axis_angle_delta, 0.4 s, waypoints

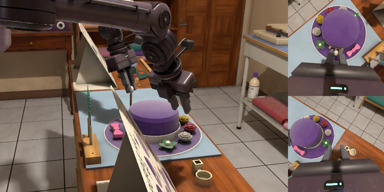R 608 -51 182, 31 39 -87, 79 -61 0, 28. L 463 200 139, 33 -19 -93, -51 -86 -1, 16. Base. Camera 517 -929 546, -1 93 -36, 100 2 2

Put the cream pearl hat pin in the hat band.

right position: 0.0 0.0 0.0; rotation: 0.93 0.26 -0.25 0.1
left position: 0.1 -0.2 -0.4; rotation: -0.50 0.76 0.42 0.1; gripper: 0.8
base: 0.0 0.0 0.0
